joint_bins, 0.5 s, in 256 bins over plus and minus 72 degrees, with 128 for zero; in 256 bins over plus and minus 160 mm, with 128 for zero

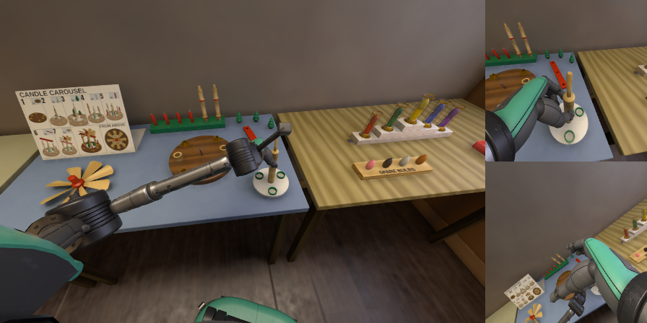R joints 95 53 -35 127 -99 78 -60, 400 -52 589, 21 91 -35, 96 -26 -11, 96, tips 15 -12 123, 21 106 124, 4 106 125, -13 107 122, -28 104 102. L joints 42 35 -55 117 12 -76 104, 526 39 130, 29 -50 -82, -87 -50 0, 8, tips 15 -30 124, 17 -62 126, 6 -44 70, -10 -40 62, -21 -40 56. Torso joints 265. Base. Head 15 41. Camera 126 21 539, 66 19 -72, 25 -97 -3

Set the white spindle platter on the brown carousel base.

128 128 128 128 128 128 128 255 128 128 128 128 128 128 128 128 128 128 128 128 128 128 128 130 149 144 133 151 133 120 0 128 128 128 128 128 128 128 128 125 128 127 125 127 127 125 128 128 128 128 128 128
